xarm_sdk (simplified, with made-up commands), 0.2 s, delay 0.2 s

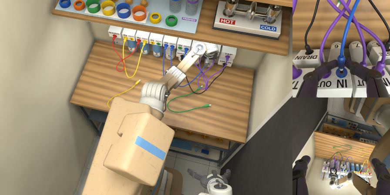R 297 37 536, -10 47 -87, -98 -21 0, 126, tips 0 -74 146, 0 74 147. L 231 785 207, 1 35 -94, -100 2 0, 10, tips 0 14 146, 0 -13 146. Base. Camera 170 -195 1622, -15 41 -90, 97 24 -6
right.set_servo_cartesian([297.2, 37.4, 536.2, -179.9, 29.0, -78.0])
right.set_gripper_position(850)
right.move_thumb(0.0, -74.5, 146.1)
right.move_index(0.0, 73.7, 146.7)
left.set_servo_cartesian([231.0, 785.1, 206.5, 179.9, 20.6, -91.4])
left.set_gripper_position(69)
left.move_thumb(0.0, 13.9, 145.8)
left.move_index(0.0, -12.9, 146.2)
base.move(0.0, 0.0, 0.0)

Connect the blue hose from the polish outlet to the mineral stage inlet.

right.set_servo_cartesian([297.4, 37.5, 536.2, -179.9, 29.0, -78.0])
right.move_thumb(0.0, -74.4, 146.1)
right.move_index(0.0, 73.6, 146.8)
left.set_servo_cartesian([231.9, 797.7, 208.7, 180.2, 18.3, -89.7])
left.set_gripper_position(0)
left.move_thumb(0.0, -5.1, 136.8)
left.move_index(0.0, 14.6, 131.7)
